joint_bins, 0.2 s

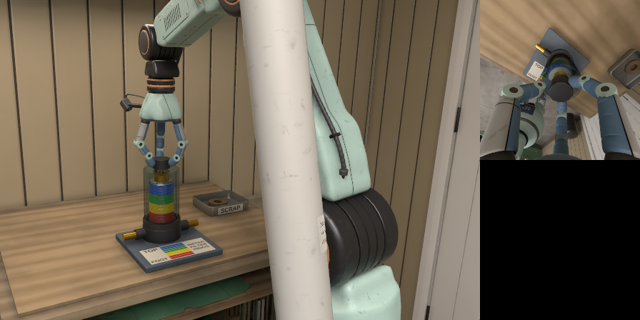R joints 21 11 91 4 68 85, 440 -165 1028, 0 0 -100, -29 -96 0, 34, tips 0 -24 146, 25 10 146, -18 15 146. Torso joints 190. Base. Camera -232 549 1275, 53 -81 -24, -83 -55 4

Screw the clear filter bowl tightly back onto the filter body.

128 127 129 128 128 128 69 128 123 129 134 130 129 124 132 129 128 128 128 128
